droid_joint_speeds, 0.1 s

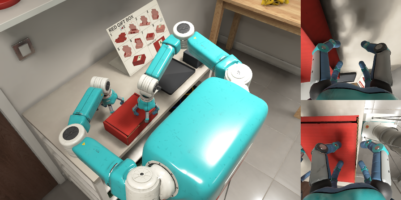R joints 92 36 -87 120 84 -76 -34, 342 -62 964, 10 1 -100, -73 68 -7, 63, tips 0 -38 123, 39 0 123, 0 38 123, -38 0 123. L joints 78 21 -70 71 -99 71 110, 523 -17 933, 9 -28 -96, 70 70 -14, 68, tips 0 40 123, 41 0 123, 0 -41 123, -41 0 123. Torso joints 482. Base. Camera -148 447 1901, 43 -48 -76, -76 -65 -2

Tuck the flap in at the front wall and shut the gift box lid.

[-0.08, 0.01, 0.02, -0.12, 0.14, 0.03, -0.17, 0.50, 0.000, 0.000, 0.000, 0.000, 0.000, 0.000, 0.000, 0.000, 0.000, 0.000, 0.000, 0.000, 0.00, 0.00, 0.00, 0.00, 0.00, 0.00, 0.00, 0.47, 0.000, 0.000, 0.000, 0.000, 0.000, 0.000, 0.000, 0.000, 0.000, 0.000, 0.000, 0.000, 0.000, 0.000, 0.000, 0.00]
